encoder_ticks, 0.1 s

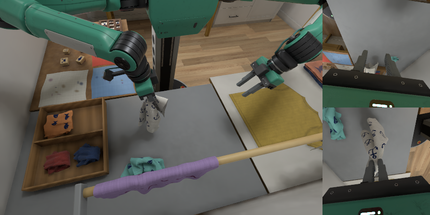R joints 111 58 -108 117 -73 74 -34, 509 -231 274, 0 23 -97, -100 1 1, 10. L joints 103 50 -105 111 -66 60 -42, 536 142 251, -5 -47 -88, 100 -8 -1, 43. Torso joints 651. Base. Camera 826 -283 719, -50 15 -85, 24 97 3
3308,2703,821,3376,1220,2890,1662,10,3218,2617,849,3307,1302,2732,1573,43,651,0,0,2048

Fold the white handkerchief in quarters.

3297,2658,824,3372,1213,2859,1699,6,3218,2617,849,3307,1302,2732,1572,43,651,0,0,2048
